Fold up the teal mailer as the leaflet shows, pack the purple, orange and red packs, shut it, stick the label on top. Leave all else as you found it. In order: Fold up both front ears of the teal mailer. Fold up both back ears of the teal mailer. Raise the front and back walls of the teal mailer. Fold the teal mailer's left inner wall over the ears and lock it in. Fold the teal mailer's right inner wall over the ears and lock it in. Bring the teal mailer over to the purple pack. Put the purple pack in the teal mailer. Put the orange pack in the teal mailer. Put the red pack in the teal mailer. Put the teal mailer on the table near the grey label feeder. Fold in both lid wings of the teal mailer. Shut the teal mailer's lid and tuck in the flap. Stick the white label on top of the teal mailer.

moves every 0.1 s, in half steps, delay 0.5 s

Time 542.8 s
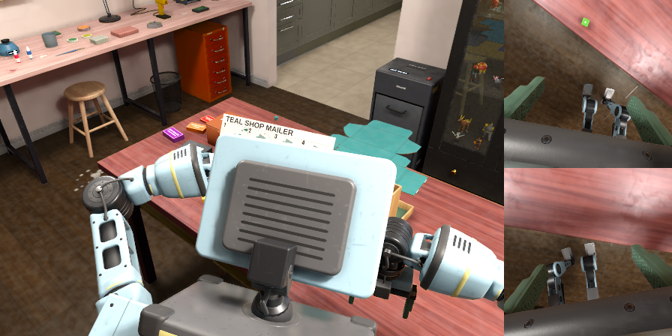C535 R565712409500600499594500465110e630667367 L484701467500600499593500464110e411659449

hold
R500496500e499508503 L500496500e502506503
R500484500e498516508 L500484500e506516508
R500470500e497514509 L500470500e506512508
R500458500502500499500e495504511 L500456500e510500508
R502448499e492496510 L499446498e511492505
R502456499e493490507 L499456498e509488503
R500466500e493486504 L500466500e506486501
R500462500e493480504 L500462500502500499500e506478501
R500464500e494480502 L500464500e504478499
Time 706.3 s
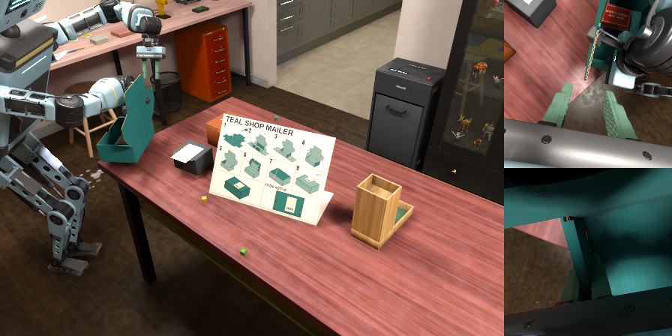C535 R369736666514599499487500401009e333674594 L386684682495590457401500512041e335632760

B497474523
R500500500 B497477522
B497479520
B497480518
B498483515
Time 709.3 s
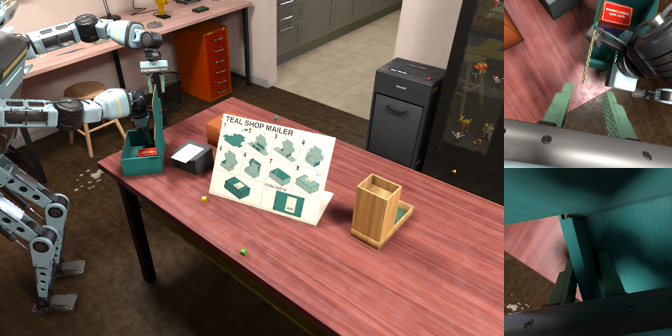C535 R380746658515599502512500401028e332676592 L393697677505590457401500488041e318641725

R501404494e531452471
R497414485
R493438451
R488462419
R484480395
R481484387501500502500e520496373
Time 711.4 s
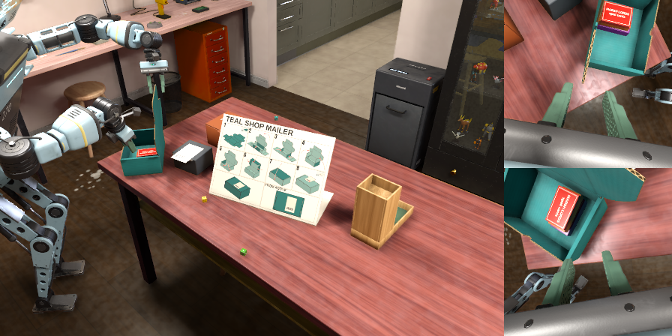C535 R381710588506591541579521442040e329665507 L393697676505590457401500488041e318641725

R560488500525454473500
R542492501519466482500
R517498500
R504500499501498497500
hold
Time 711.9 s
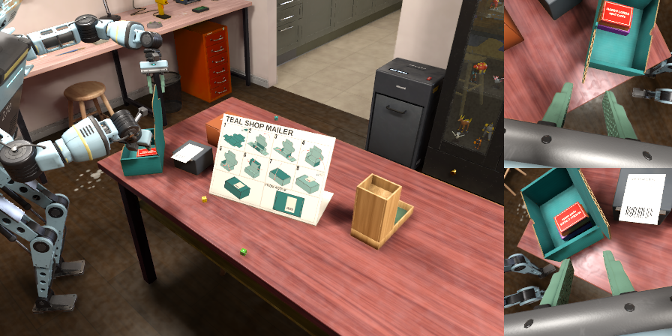C535 R396706584497576564599511491040e329669509 L393697677505590457401500488041e318641725

hold
hold
R499518520500500500496 L505524489500500500496
R496536541e505510518 L508548476e514518481
R498546550500500500496 L509558470500502500496
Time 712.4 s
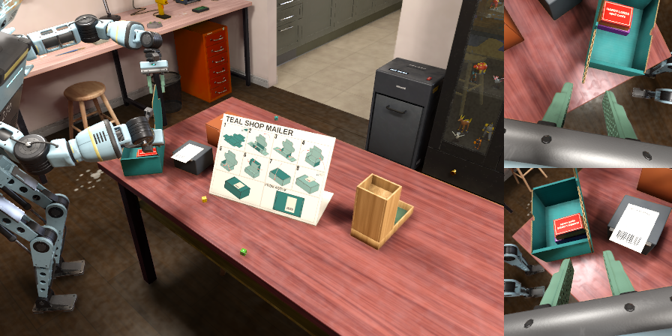C535 R403705584491569572599500512040e335671519 L393697677505590457401500488041e318641725

R499540544 L511550473
R496528527500500500496 L505534482500500500496
L501510494
R500498500500502500496 L498500501500500500496
R500500500
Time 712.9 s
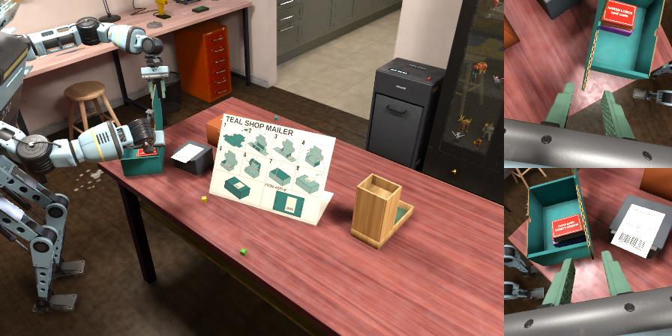C535 R403710590491569572599500512032e335672521 L394704673505590457401500488034e319644723

R500500500500500500496 L501500502500500500496
hold
R500500500500500500496 L500500500500500500496
hold
R500500500500500500496 L499500498500500500496
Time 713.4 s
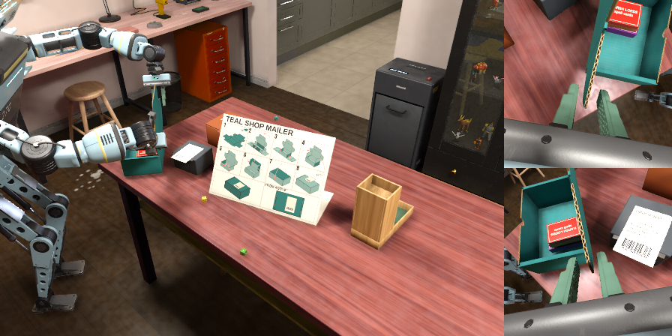C535 R403714594492569572599500511024e336674524 L395710670504590457401500489026e321648720

hold
R500500500500500500497 L500500500500500500496
hold
R500500500500500500497 L501500502500500500497
hold
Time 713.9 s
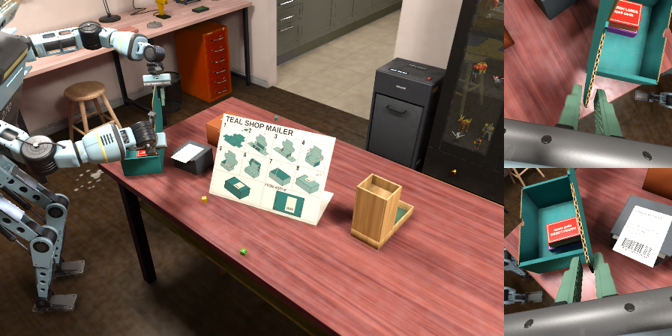C535 R403714594492569572599500511012e336674524 L395710670505590457401500489014e321648720

R500500500500500500497 L500500500500500500497
hold
hold
R498500501499502498505 L499500498500498500500
R491502501499518496500 L491500497499482496500
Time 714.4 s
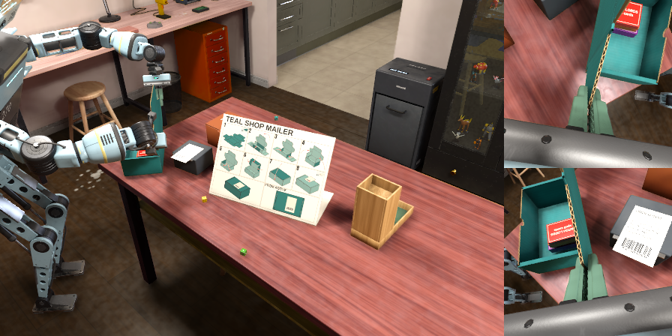C535 R403714594492569572599500511003e336675524 L395710670505590457401500489004e321648720

R481502501502536492500 L481500494500464493505e470470545
R472502502502544489500 L474502491499454491500
R472504505503548491500 L472502487499452491500
R471504507503550491500 L472502487497450492500e476446521
R472504509506546491500e467490452 L475502485496454491500e485438503
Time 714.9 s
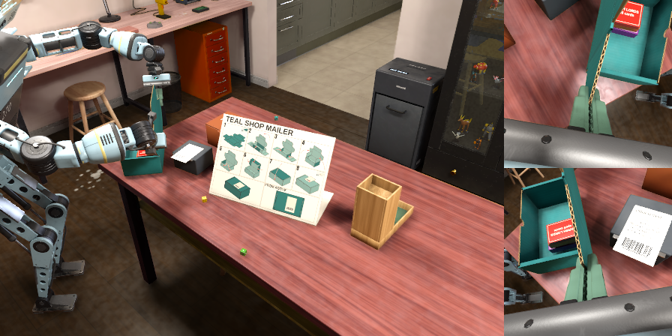C535 R403714594494569572600500508002e335675524 L395710670506590457401501487002e321647721

R475504510506540491500e475492471 L479502487497460492500e493448493
R479504512504536492500 L484504487497462492500e497470492
R477508513505536494500 L483508485496462493500e499492498
R478508515507536493500 L483506482496460493500e502518506
R481506518507536493500e481562518 L485504481494460492500e504538509
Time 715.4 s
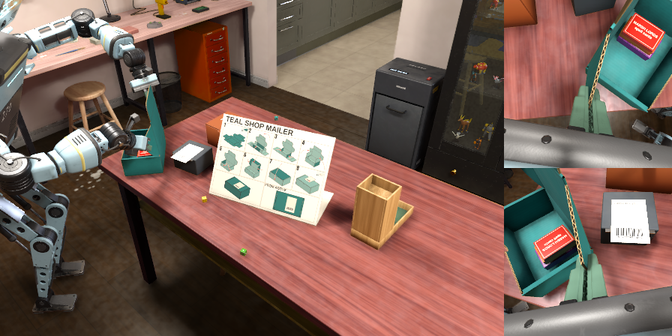C535 R396715595531566568593492465002e323677505 L387710668532588464417508446002e313637731

R480508521507542493500e479584536 L487508480492454491500e509556506
R480510523512552492500e481592554 L488506475490446490500e518554490
R481508525513558491500 L490504471488442489500e529544471
R483508528514560493500 L492504467486440490500e536534456
R486510529516558492500 L493506468487442487500e537534448
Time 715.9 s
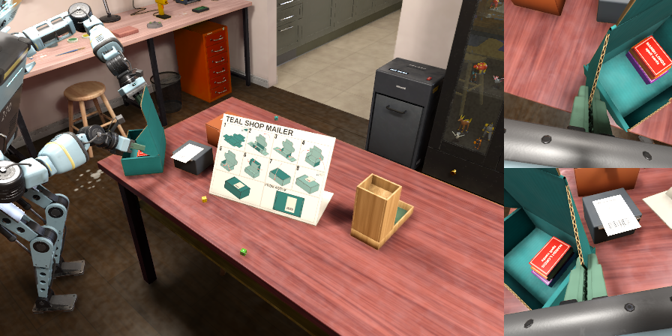C535 R390716597559560555573490433002e317681500 L382712664550583476443511419002e311631731

R487516528517554486500 L493512468487444480500e537544444
R485524520517540472500 L489522476490460468500e528556452
R481536508512518453500 L481534486499482452500e517566464
R479534502506502455500 L480532492503496454500e509560474
R487520502500498476500 L488516493502500474500e504532485
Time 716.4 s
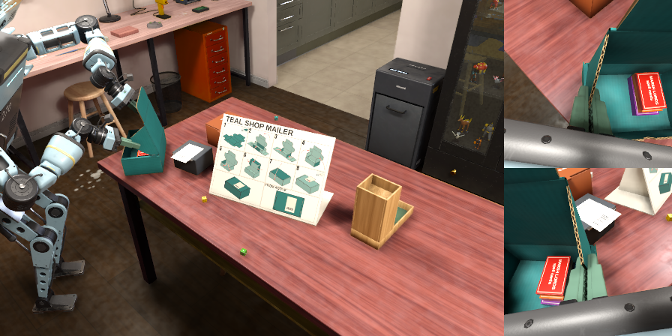C535 R385717603583550523528496404002e313704516 L378713657564577499493504400002e317643727

hold
R499504503
hold
L502498499502502499514
hold
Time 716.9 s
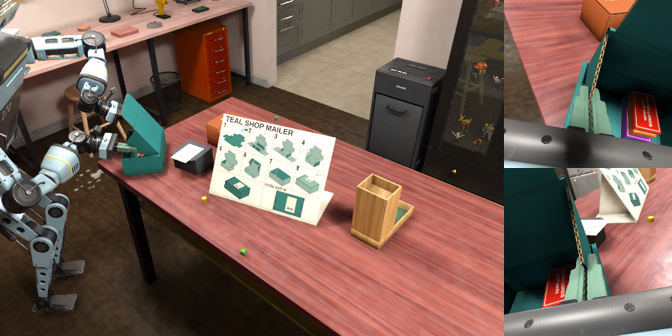C535 R381724606598520506505505400002e303718529 L374720653584553513517496402002e323657716

hold
hold
L487504499499500513500
L449512493495502539500
L428500501497512556500e484458537
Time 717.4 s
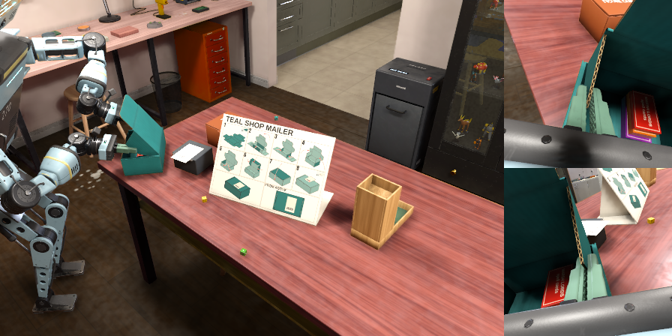C535 R381724606598519506505505400002e303718529 L373721653585552512517496402014e323658715

L438464523508532550500e468422563
L463436542516548538505e449406578
L490426546519556531500
L513426540520556525514e449410546
Re500502500 L535434530517554522500e465422519
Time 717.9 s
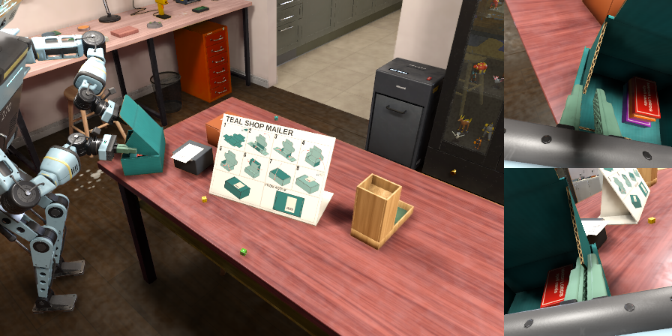C535 R381724606598519506506505400002e302718529 L366722652574567510515497401016e322657717

L547438523517550522511
L552442520517550522500
L553442517516552520500
L553444507517554522511
L554452483520558523500
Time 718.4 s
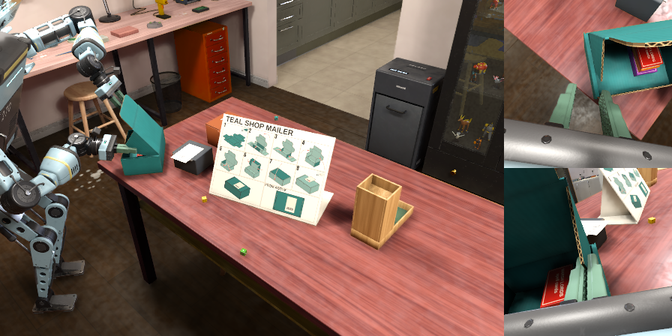C535 R381724606598519506506505400002e303718529 L361705662550586493469511406031e311635733

L548470446519558524507
L539492408517554522500e569506381
L532506387516550520507e564510360
L529510386516544516500
L521514396513540513503
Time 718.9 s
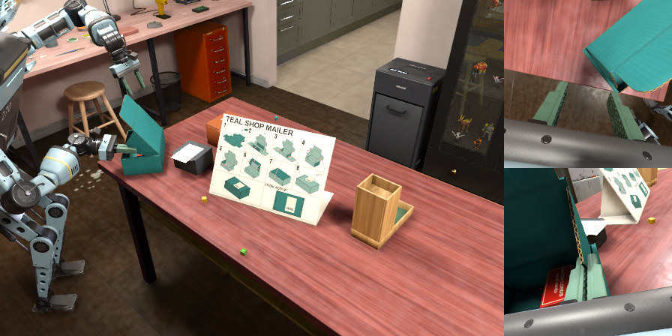C535 R381724606598519506506505400002e303718529 L376689665527596489426513434053e310625730

L505518422510530510500
L487526449504518507500
L474532476501508502500
L471538493
L474544498e501504516
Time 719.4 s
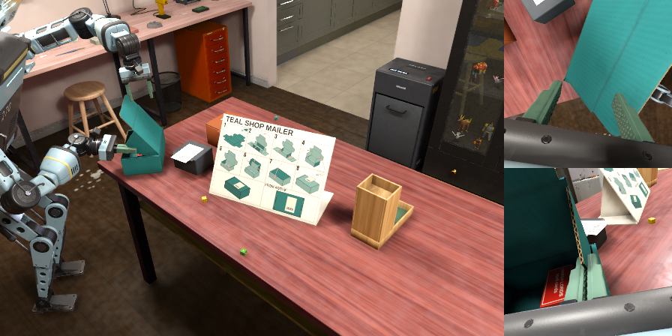C535 R381724606598519507506504400002e302718529 L386687639504600497403503477070e326628697

L480552499
L490554500499500503500
L498554501500500510496
L506556501499498520500
L511552502500498517496
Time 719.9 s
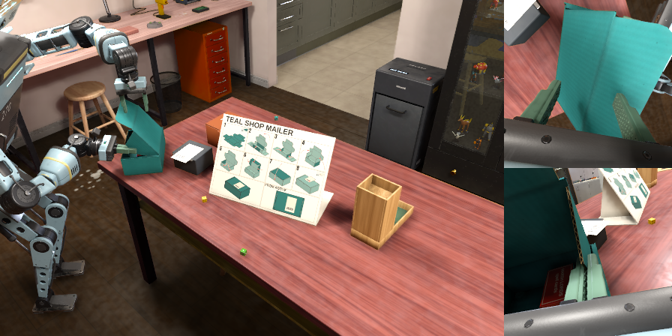C535 R381724606598518506506505400002e302718529 L381695629500600500401500489070e329633685

L509536503502500489496
L508518504505500461496e494464541
L505508504504500456496e491454540
L502504503503500472496e496476522
R500500500499500498514 L503504501500498490496
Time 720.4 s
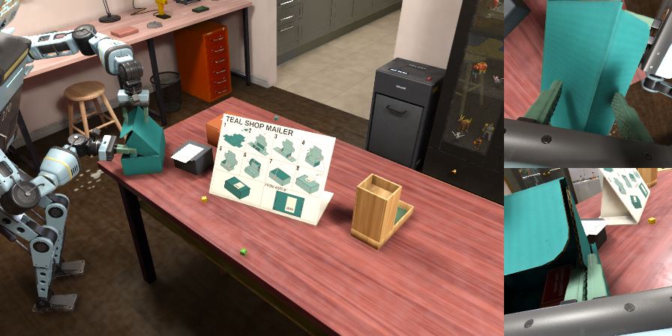C535 R381724606598518506506504400002e302719529 L379708629489599499401489489064e331640683

L504502502501498497496
L503502501500500500496
L503502501500500500496
R488500501499500506500
R452492497498500518500e493500493 L500502500500500500497
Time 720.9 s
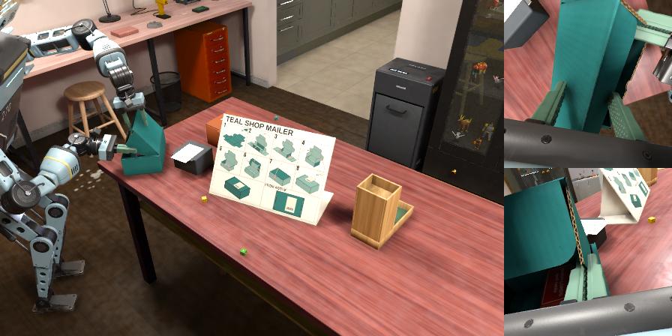C535 R381724606598519506506504400005e303719529 L380711629512599501401513490055e330636688

R431482484496500534500e492496484
R451478456495500549500e499490477 L500502500
R481484457495500539500
R497494481498498518500
hold
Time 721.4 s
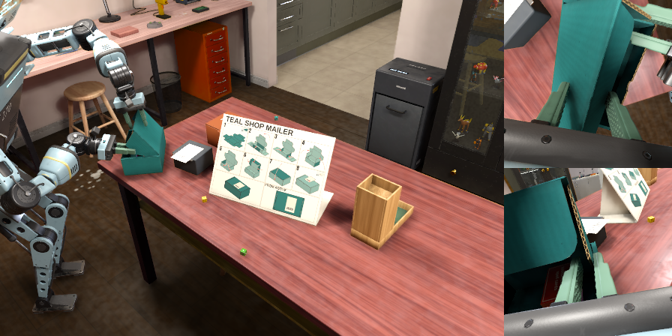C535 R379724606597522506506504400016e302719529 L380711629513599502401513489047e330636688

hold
R500500500500500500500 L500500500
hold
hold
hold
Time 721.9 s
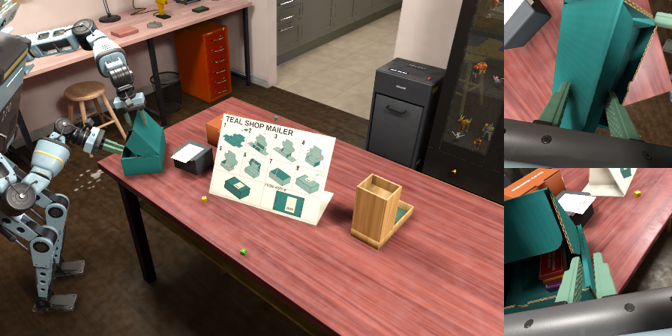C535 R370720600587549507506502400016e302717524 L380711629513599502401513489046e330636688

hold
R507490464498500526500e509490489
R512480429493500551500
R513474416493498561500
R515474415493498565500
R515476422494498559500
R507484457496498534500
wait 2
R501502502500500500500
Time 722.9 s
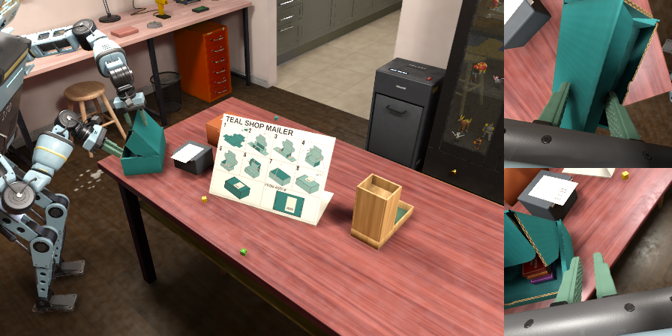C535 R372717588569572505507501400016e307711520 L380711629513599502401513489046e330637688

L497504499501498494500
L487514499502500482500
L477524499503502469500
L476530500504502463500
L477532499504500466500
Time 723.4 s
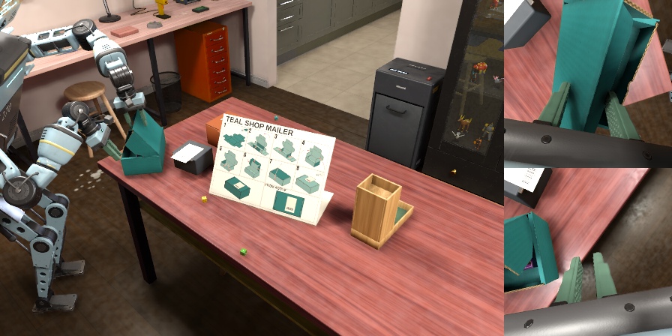C535 R373713577546588504508500400016e313705519 L380711629513599502401513489046e330637688

L479532497504500473500e499492488
R500500500 L479534497501500487500e501498487
L476532497497500514500
L474532498496500541500
L481526501495500557500
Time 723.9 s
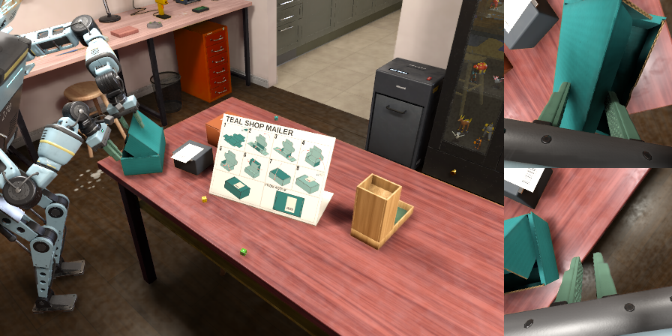C535 R373713577546589504508500400016e313705519 L377715629533594504406533490046e329633690

L484526501492500563500
L488526501494500562500
L493528500494500552500
L496532501495500535500
L496532501498500518500
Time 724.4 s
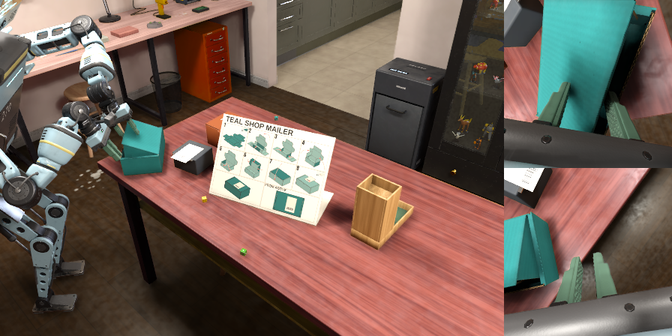C535 R373713577546588504508500400016e313705519 L371723628532595504406533490047e329634689

L498518501
hold
hold
hold
R511498502496474493505 L506470508e499478506
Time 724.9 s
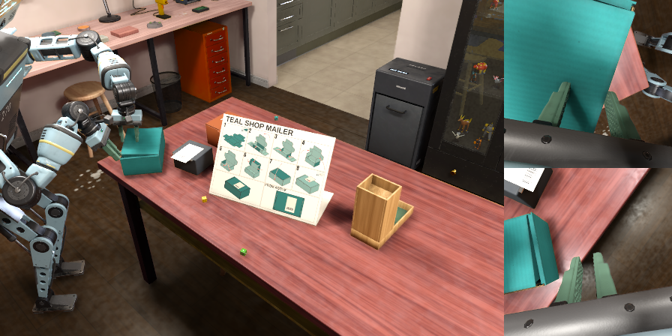C535 R373713577546588504508500400016e313705519 L368728628488599499401488490046e331649686

R522494504490448485511 L515438519499500498496e498458516
R527492504489440483500 L537428540500500490500
R525494505489440483505 L554438562502500484496
R526494506488440482500 L565442574503500483500
R526494506488438482504 L563446571503500483496
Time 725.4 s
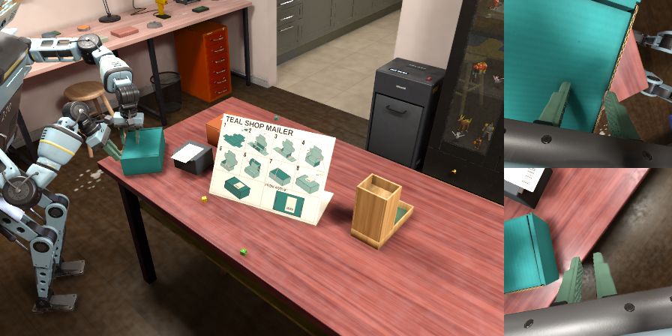C535 R373713577546588504508500400016e313705519 L368730628486599499402486490046e331651685

R527494504487438480500 L538466542
R527496504487440477503 L512490514501500497496
R529498504488444475500
R529498504486444473500 L500502500500500500496
R531500506486444468500 L500500500
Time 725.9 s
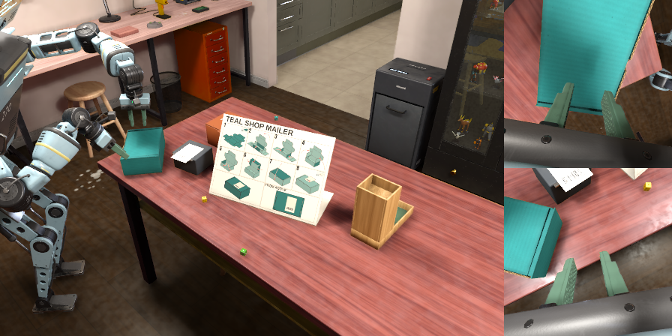C535 R380712579553582522557486419032e311699508 L379713641495600500401495490038e329640694

R531502506486446466500 L500500500500500500496
R529504504488448465500
R531506503487450463500 L500500500500500500496
R535508505487450460500
R537510509489452459500
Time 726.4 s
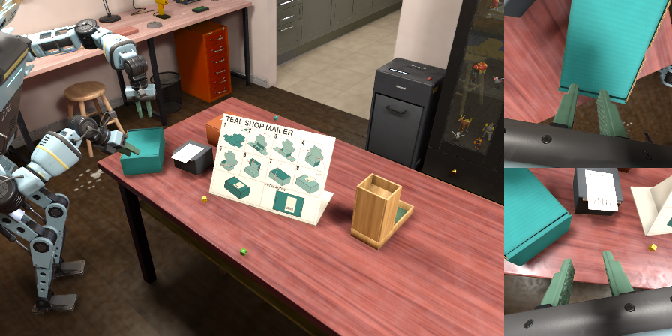C535 R388711580552574542585462463039e310693502 L384709646500600500401500490026e329638696

R542518508488454457500
R549524508489458455500
R553532515490462456500
R555540521489466459500
R550548531494476470500
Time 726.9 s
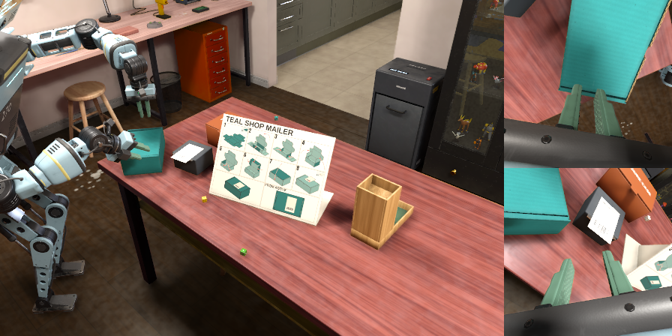C535 R397712581550563560573432509039e310691500 L384709646500600500401500490018e329638696

R541556542497490485500
R525542534
R510518515
hold
hold
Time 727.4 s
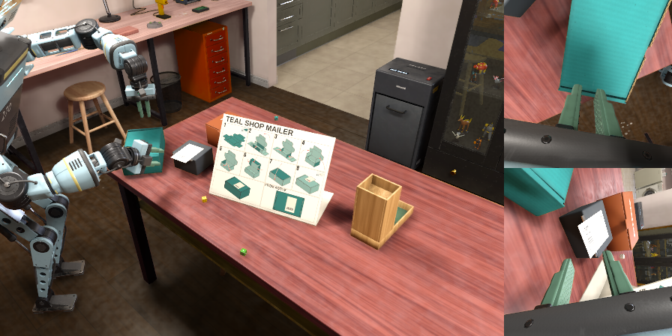C535 R410719585547549573532413537039e315695509 L384709646500600500401500490018e329638696

R498500501
hold
R503504505502500499496
R513516520505500497500
R519524535507502496496
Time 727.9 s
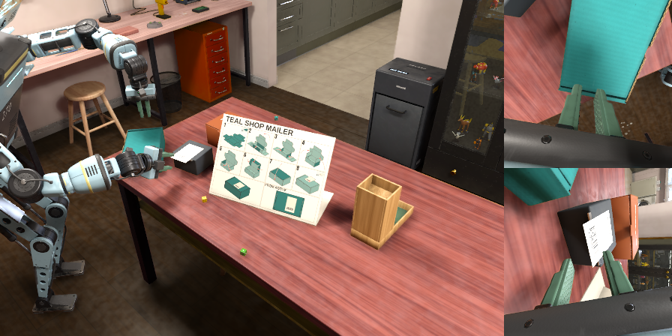C535 R416727592547547575525412540039e319699519 L384709646500600500401500490018e329638696

R519516535505502497500
R519506531502500499496
R518500526
R515502522500500500496
R508498512
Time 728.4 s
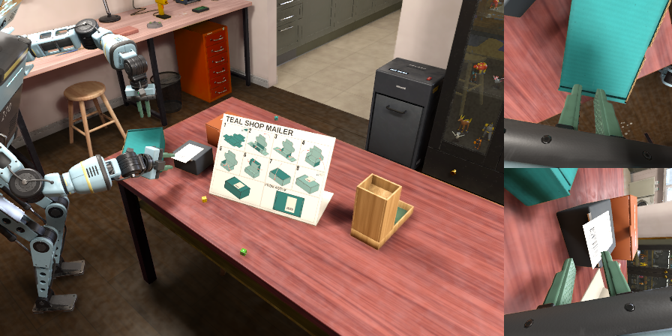C535 R417729593547545576524411538035e320701522 L384709646500600500401500490018e329639696

R502494503500502500496
hold
R500498500500500500496
hold
R500496500500500500496
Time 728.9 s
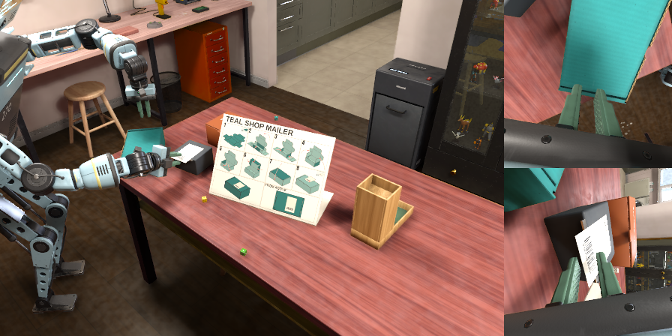C535 R422731602548543577523409536023e324701531 L384709646500600500401500490018e329638696

R500480500
R500460500500500500497
R500448500
R500442500500500500497
R500436500e510472479
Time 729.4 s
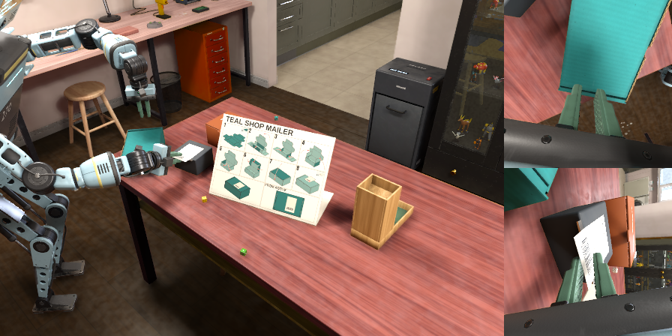C535 R422730602549543576523409536015e324701531 L384709646500600500401500490018e329639696

R500440500
R500464500
hold
hold
hold
